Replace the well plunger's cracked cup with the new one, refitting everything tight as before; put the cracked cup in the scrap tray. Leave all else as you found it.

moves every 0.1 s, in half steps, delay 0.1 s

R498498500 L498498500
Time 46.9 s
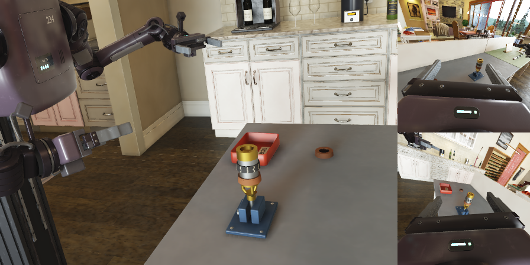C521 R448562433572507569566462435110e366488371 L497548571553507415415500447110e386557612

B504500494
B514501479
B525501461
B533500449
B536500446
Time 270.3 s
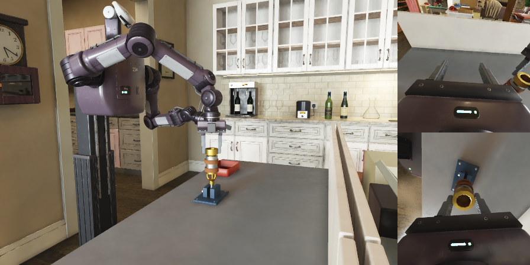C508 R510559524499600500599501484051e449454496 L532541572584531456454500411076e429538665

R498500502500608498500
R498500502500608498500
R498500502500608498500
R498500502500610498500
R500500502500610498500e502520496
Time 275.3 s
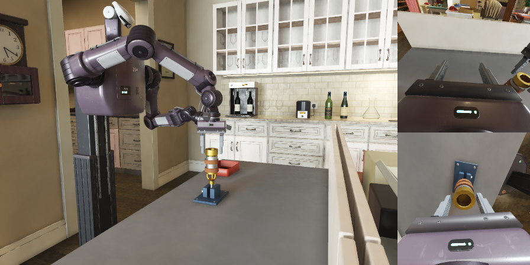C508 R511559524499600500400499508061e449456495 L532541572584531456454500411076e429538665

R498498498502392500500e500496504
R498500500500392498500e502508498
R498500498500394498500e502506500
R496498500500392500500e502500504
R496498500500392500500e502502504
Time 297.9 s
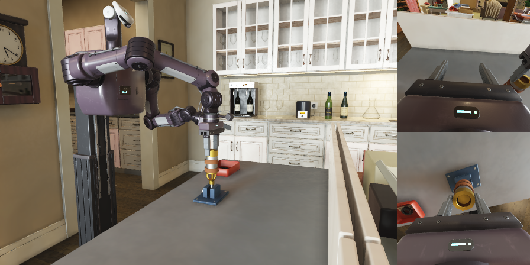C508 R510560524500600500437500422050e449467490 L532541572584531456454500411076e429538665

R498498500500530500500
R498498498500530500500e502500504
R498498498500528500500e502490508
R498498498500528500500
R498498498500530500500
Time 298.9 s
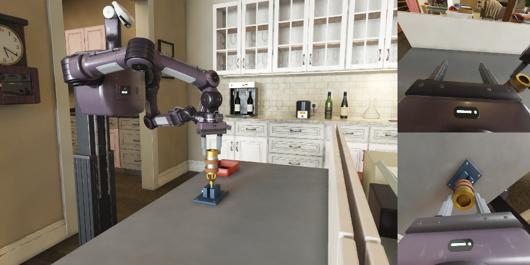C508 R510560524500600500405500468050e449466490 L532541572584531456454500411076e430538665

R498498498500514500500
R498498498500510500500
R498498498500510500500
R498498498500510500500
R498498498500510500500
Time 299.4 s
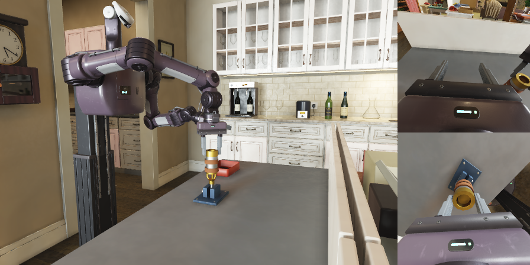C508 R510560524500600500402500480050e449467490 L532541572584531456454500411076e430538665

R498498498500518500500
R498498498500524500500e502496506
R498498498500520500500
R498498498500512500500
R498498498500510500500e502496506
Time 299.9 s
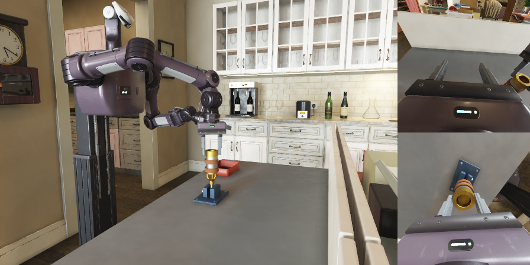C508 R510560524500600500400500496050e449467490 L532541572584531456454500411076e430538665

R498498498500510500500
R498498498500510500500
R498498498500510500500
R498498498500518500500
R498498498500526500500
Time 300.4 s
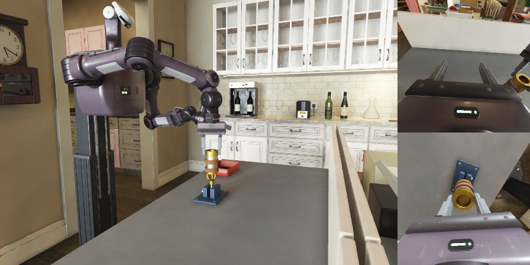C508 R510560524500600500400500508050e449467490 L532541572584531456454500411076e430538665

R498498498500528500500
R498498498500530500500e502500504
R498498498500530500500e502488508
R498498498500528500500
R498498498500528500500
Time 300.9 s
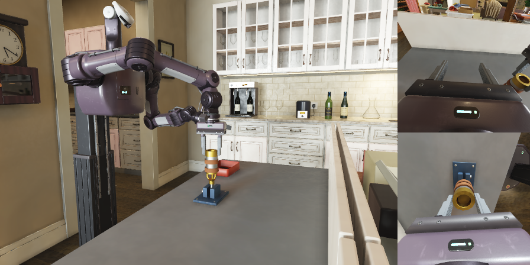C508 R510560524500600500406500535050e449466490 L532541572584531456454500411076e430538665

R498498498500528500500
R498498498500522500500
R498498498500514500500
R498498498500510500500e504494510
R498498498500510500500e502490508
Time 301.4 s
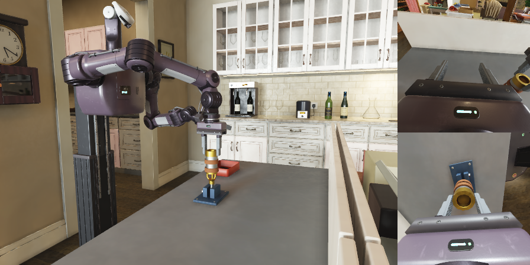C508 R510560524500600500416500554050e449467490 L532541572584531456454500411076e430538665

R498498498500510500500e502496506
R498498498500508500500e502496506
R498498498500508500500e502500504
R498498498500510500500
R498498498500510500500
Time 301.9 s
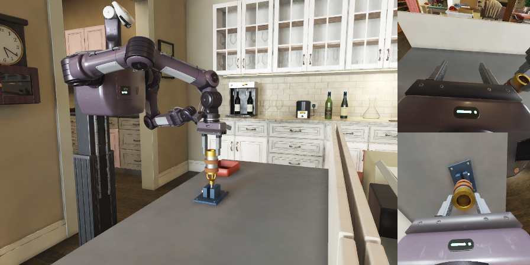C508 R510560524500600500421500561050e449466490 L532541572584531456454500411076e430538665

R498498498500510500500
R498498498500510500500
R498498498500510500500
R498498498500518500500
R498498498500526500500
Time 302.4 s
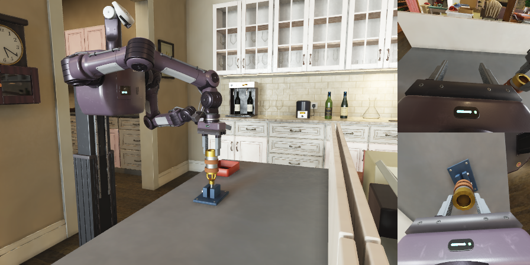C508 R510560524500600500426500568050e449467490 L532541572584531456454500411076e430538665

R498498498500528500500e502496506
R498498498500528500500
R498498498500530500500e502496506
R498498498500530500500
R498498498500530500500
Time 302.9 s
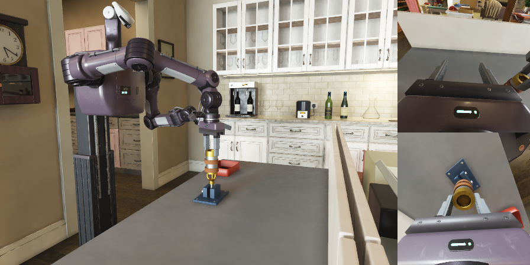C508 R510560524500600500447500585050e449466490 L532541572584531456454500411076e430538665

R498498498500530500500
R498498498500528500500e502500504
R498498498500528500500e504492510
R498498498500530500500
R498498498500530500500
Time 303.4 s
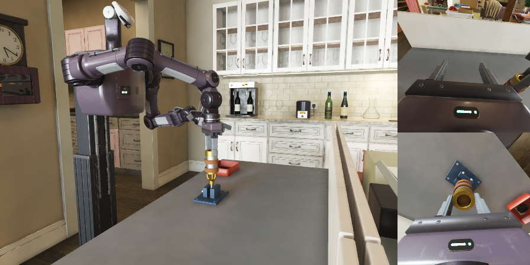C508 R510560524500600500473500596050e449466490 L532541572584531456454500411076e430538665

R496498498500530500500
R498498498500526500500e502496506
R498498498500516500500
hold
hold
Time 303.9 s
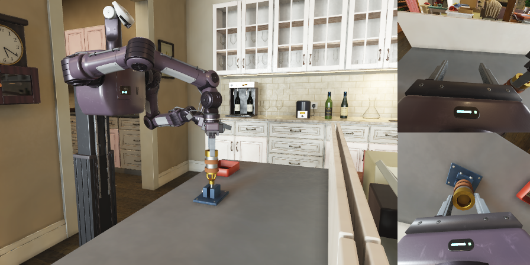C508 R510560524500600500497500600050e449467490 L532541572584531456454500411076e430538665

R496498498500512500500
R496498498500526500500
R496498498500530500500
R496498498500528500500
R496498498500528500500
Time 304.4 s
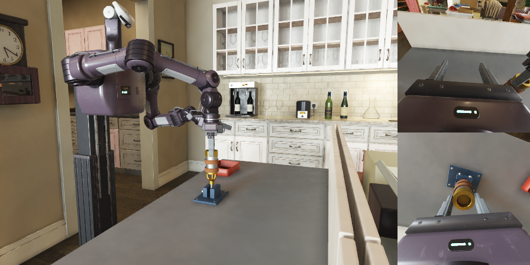C508 R510560524500600500513500599050e449468489 L532541572584531456454500411076e430538665

R496498498500530500500
R496498498500530500500
R496498498500528500500
R496498498500528500500
R496498498500530500500
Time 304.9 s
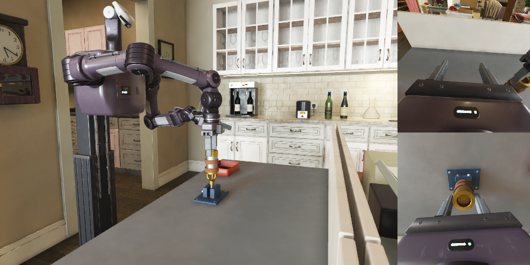C508 R510561524500600500540500592050e449470488 L532541572584531456454500411076e429538665

R496498498500530500500
R496498498500528500500
R496498498500524500500e502502504
R496498498500520500500
hold
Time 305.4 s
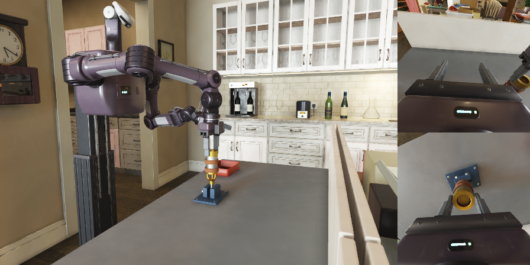C508 R510561524500600500564500577050e449472488 L532541572584531456454500411076e429538665

hold
R496498498500502500510
R496498498500504500500
hold
hold
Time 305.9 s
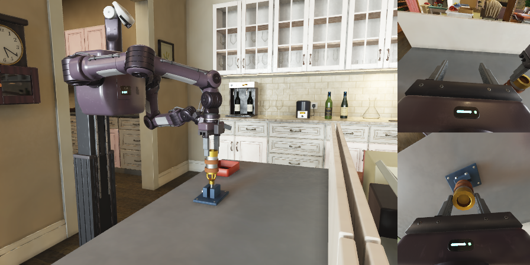C508 R510561524500600500567500574050e449472488 L532541572584531456454500411076e429538665

hold
R498498500500494500500
R498500502500466500500
R498500502500436500500
R496498500500416500500e502480508
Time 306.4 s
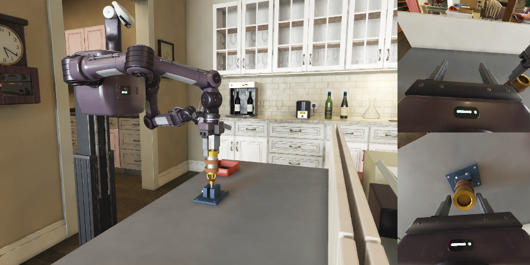C508 R510561524500600500553500585060e449471489 L532541572584531456454500411076e429538665

R496498498500404500500
R496498500500398500500e502474512
R498498500500398500500
R498498500500400498500
R498498500500398500500e500472514
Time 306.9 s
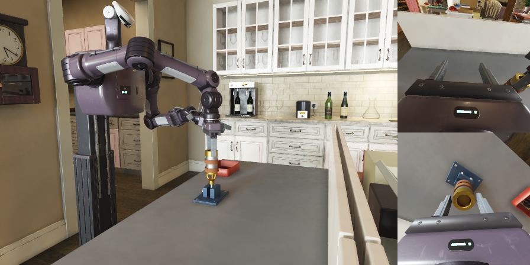C508 R510561524499600500472500596060e449465491 L532541572584531456454500411076e429537665

R496498498500398500500
R498498500500398500500
R498498498500398500500e500472520
R498498500500400500500
R496498500500400500500
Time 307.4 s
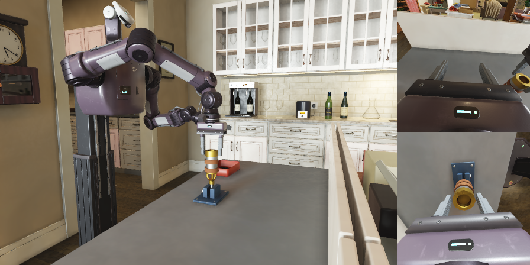C508 R511561524500600500405500530060e449457495 L532541572584531456454500411076e429538665

R496498500500398500500e500492508
R496498498500398500500e500504498
R496500498502400500500e502506498
R498498498500400500500e502504502
R498498500500398498500e502504502
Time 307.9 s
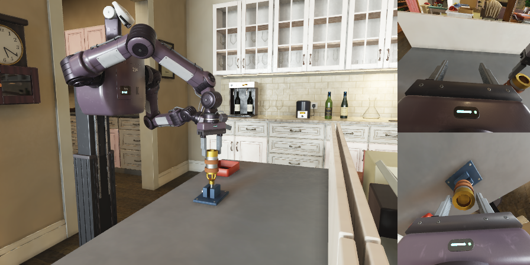C508 R510561524500600500422500438060e449455496 L532541572584531456454500411076e430538665

R496498502500398500500e502502504
R496498500500398500500e502500504
R498500498500398500500e502502504
R498500498500398500500e502504502
R498498500500398500500e500502502
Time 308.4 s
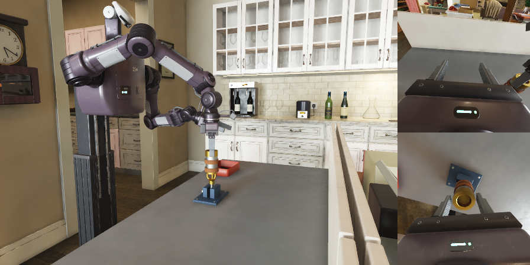C508 R511561524500600500518500402060e449454497 L532541572584531456454500411076e429537665

R496498500500400500500e500500502
R496498500500410500500e502506500
R498498498500426500500
R496500498500458500500
hold
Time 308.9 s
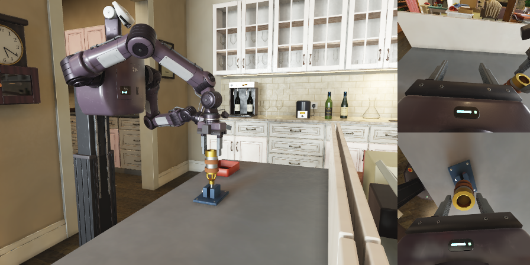C508 R511561524500600500584500446060e449454497 L532541572584531456454500411076e430538665

hold
R498498498502500500486
hold
hold
hold
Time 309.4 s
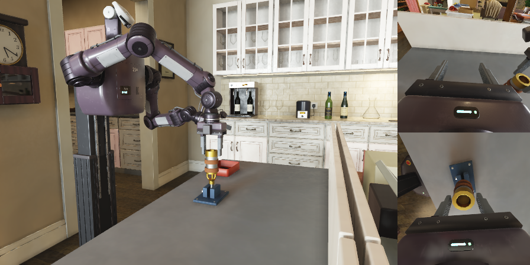C508 R510561524500600500585500448060e449454497 L532541572584531456454500411076e430538665

hold
hold
hold
hold
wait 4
R498498500500512498500
